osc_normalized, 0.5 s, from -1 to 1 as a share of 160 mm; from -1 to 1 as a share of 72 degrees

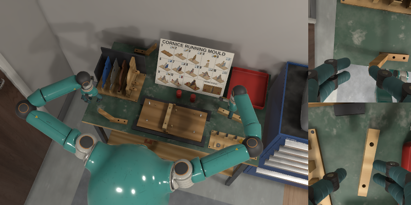R 538 -401 93, -1 0 -100, 100 -1 -1, 40, tips 0 -29 146, 12 28 147, -12 28 147. L 369 337 177, 0 -1 -100, 11 -99 1, 27, tips 0 23 145, 12 -22 147, -12 -22 147. Base. Camera -263 -248 1718, 41 15 -90, 28 -96 -3

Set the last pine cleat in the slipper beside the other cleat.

[0.074, -0.091, -0.121, -0.002, -0.002, -0.136, 0.36, 0.000, 0.000, 0.000, 0.000, 0.000, 0.000, 0.000, 0.000, 0.000, 0.000, 0.000, 0.000, 0.000, 0.000, 0.000, 0.56, 0.000, 0.000, 0.000, 0.000, 0.000, 0.000, 0.000, 0.000, 0.000, 0.000, 0.000, 0.000]
